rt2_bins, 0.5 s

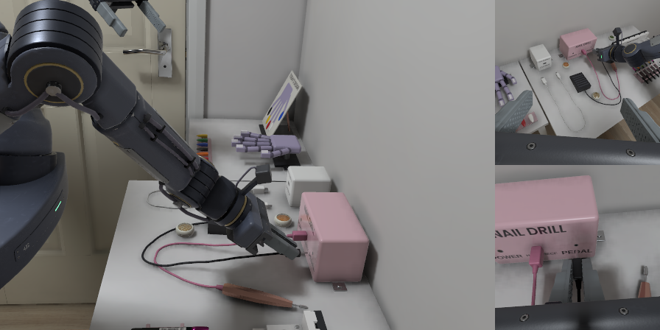R 646 -54 56, 78 10 -61, 13 -99 0, 11. L 315 251 366, 68 -41 -61, -46 -88 7, 110. Camera 564 -756 572, -1 89 -45, 100 4 6

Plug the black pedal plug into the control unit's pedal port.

0 136 129 128 129 129 128 255 128 128 128 128 128 128 0
